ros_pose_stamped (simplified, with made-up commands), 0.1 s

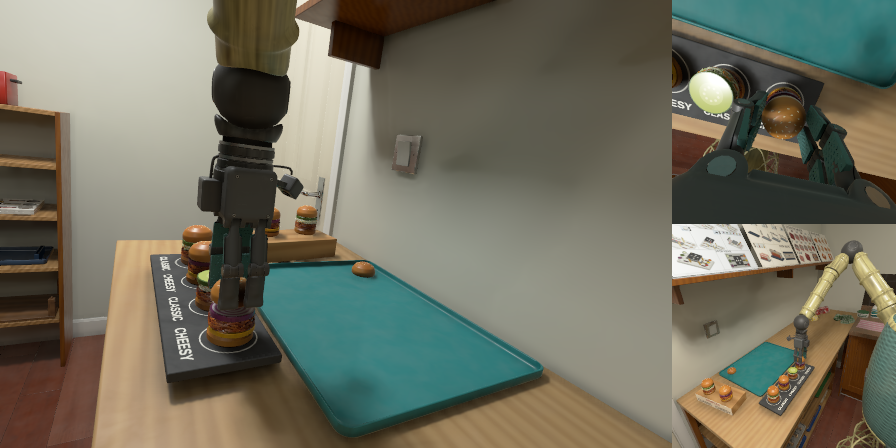R 554 -123 102, 0 0 -100, -6 -100 0, 52. Base. Camera 415 -539 285, 54 81 -21, 84 -53 14
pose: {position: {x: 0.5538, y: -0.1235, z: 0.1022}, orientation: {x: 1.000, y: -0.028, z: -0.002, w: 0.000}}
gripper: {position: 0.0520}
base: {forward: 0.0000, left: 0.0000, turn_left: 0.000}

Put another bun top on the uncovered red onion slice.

pose: {position: {x: 0.5540, y: -0.1238, z: 0.0920}, orientation: {x: 1.000, y: -0.028, z: -0.001, w: 0.000}}
gripper: {position: 0.0493}
base: {forward: 0.0002, left: 0.0000, turn_left: 0.000}
